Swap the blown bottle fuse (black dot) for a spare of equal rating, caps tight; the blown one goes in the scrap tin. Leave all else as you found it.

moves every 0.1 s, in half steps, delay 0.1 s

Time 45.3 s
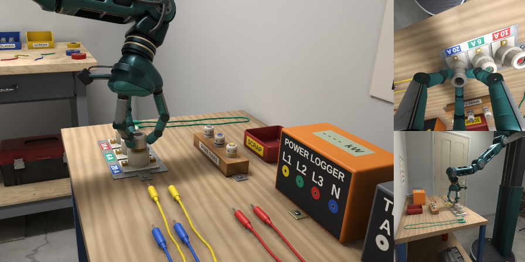C521 R471566427501600501535498594028t500477652i519511652m481511652e424487412

R499498502498382499500
R499498502500382500500
R499496502501382498500
R499496502501382498500
R497496501501382498500
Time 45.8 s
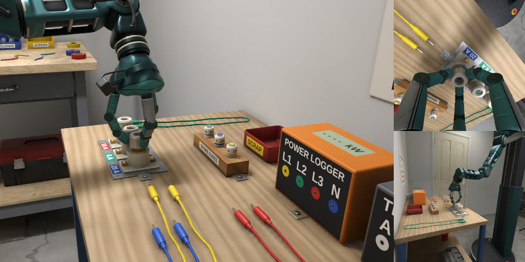C521 R471566427499600500437499577028t500477652i519511652m481511652e407502406

R498496499501384498500
R498496499501390498500
R500496500501402498500
R500494500501424498500
R498492499500448500500
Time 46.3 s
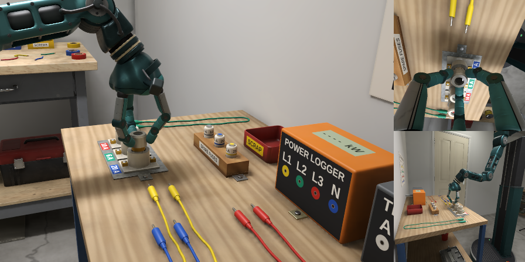C521 R471565427500600500400500494028t500477652i519511652m481511652e396510396

R499498497500474500500
R501502498500490500500
hold
hold
R498500499
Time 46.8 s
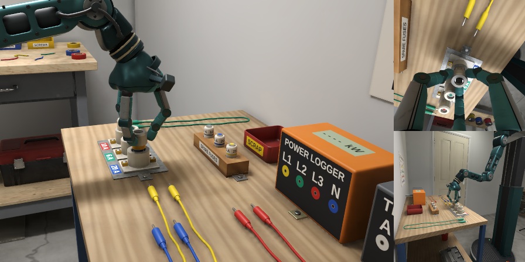C521 R472564427500600500403501477028t500477652i519511652m481511652e395510394

hold
R498500499
R498502499
hold
hold
hold
